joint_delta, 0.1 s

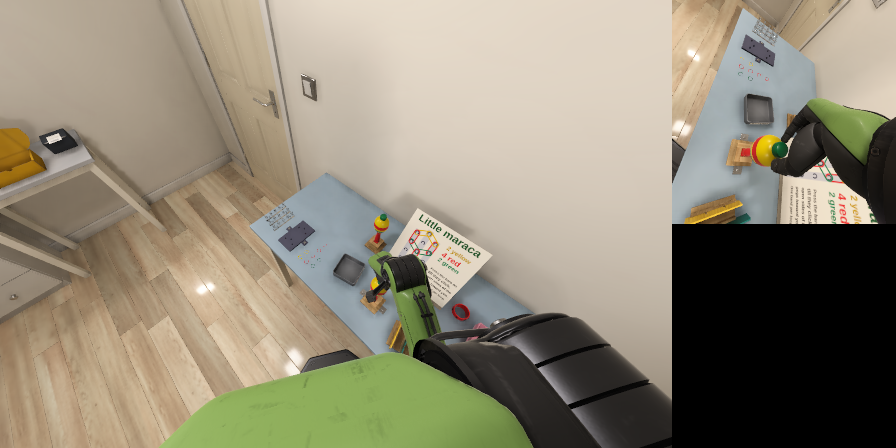R joints -16 7 133 -90 -10, 335 -203 216, -17 -22 -96, 97 14 -20, 18, tips 16 24 125, 15 70 125, 7 43 70, -10 41 61. Torso joints 898. Base. Head -12 55. Camera 121 -15 863, 56 -12 -82, -21 -98 0

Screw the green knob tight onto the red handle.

R438470518617191499t500500500i500500500m500500502r500499503
